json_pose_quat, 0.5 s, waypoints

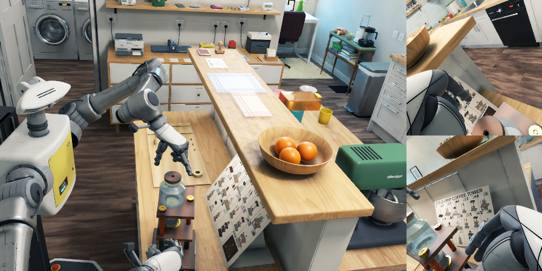R 524 -361 1090, -29 82 -50, 94 33 0, 19, tips 16 33 134, 25 69 135, 6 68 135, -11 69 131. L 535 -119 1193, 2 0 -100, -95 31 -2, 73, tips 9 10 133, 16 -112 134, 7 -47 81, -11 -44 71. Base. Camera 591 -1080 1888, 3 86 -50, 100 1 8
{"right": {"position": [0.524, -0.361, 1.090], "rotation": [0.410, -0.502, -0.704, -0.290], "gripper": 0.019, "thumb": [0.016, 0.033, 0.134], "index": [0.025, 0.069, 0.135], "middle": [0.006, 0.068, 0.135], "ring": [-0.011, 0.069, 0.131]}, "left": {"position": [0.535, -0.119, 1.193], "rotation": [0.005, -0.588, 0.809, -0.006], "gripper": 0.073, "thumb": [0.009, 0.010, 0.133], "index": [0.016, -0.112, 0.134], "middle": [0.007, -0.047, 0.081], "ring": [-0.011, -0.044, 0.071]}, "base": [0.000, 0.000, 0.000]}

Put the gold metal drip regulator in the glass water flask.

{"right": {"position": [0.524, -0.360, 1.090], "index": [0.025, 0.068, 0.136]}, "left": {"position": [0.550, -0.029, 1.169], "rotation": [0.005, -0.595, 0.804, -0.006], "gripper": 0.046, "thumb": [0.012, -0.009, 0.134], "index": [0.016, -0.091, 0.136], "ring": [-0.011, -0.043, 0.071]}}
